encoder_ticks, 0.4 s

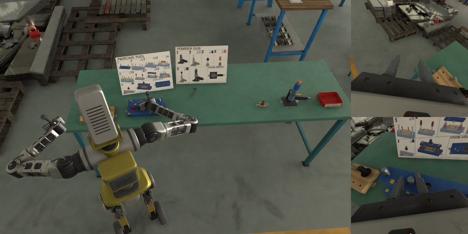R joints -3 67 -13 120 -156 38 47, 494 -339 117, 86 9 -51, 10 -100 0, 30. L joints 65 59 -64 133 25 -98 -99, 483 278 246, 79 32 -53, 38 -92 0, 48. Torso joints 469. Base. Camera -721 5 1518, 55 -28 -79, -46 -89 -1
2014,2815,1900,3410,273,2480,2578,30,2790,2724,1323,3561,2332,930,927,48,469,0,0,2048

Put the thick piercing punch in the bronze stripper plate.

1883,2879,2039,3483,299,2492,2618,30,2790,2724,1323,3561,2332,930,927,48,469,0,0,2048
